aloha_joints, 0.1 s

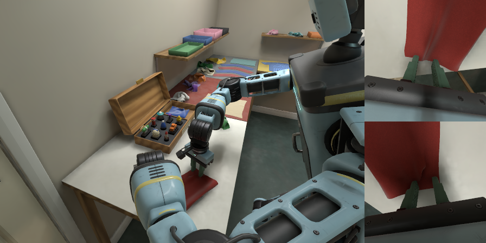R joints 97 2 -96 86 73 -83 18, 418 71 795, -1 0 -100, 93 -37 -2, 30. L joints 96 50 -91 98 76 -77 -62, 498 283 796, 0 1 -100, -93 36 0, 29. Torso joints 424. Base. Camera 295 573 1374, 31 -78 -55, -92 -38 3
[1.680, 0.876, -1.584, 1.708, 1.322, -1.349, -1.075, 0.26, 1.689, 0.029, -1.672, 1.504, 1.277, -1.442, 0.321, 0.27, 0.424, 0.000, 0.000, 0.000]

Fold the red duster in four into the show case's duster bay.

[1.684, 0.850, -1.579, 1.674, 1.328, -1.354, -1.085, 0.39, 1.691, 0.034, -1.667, 1.483, 1.281, -1.439, 0.293, 0.38, 0.424, 0.000, 0.000, 0.000]
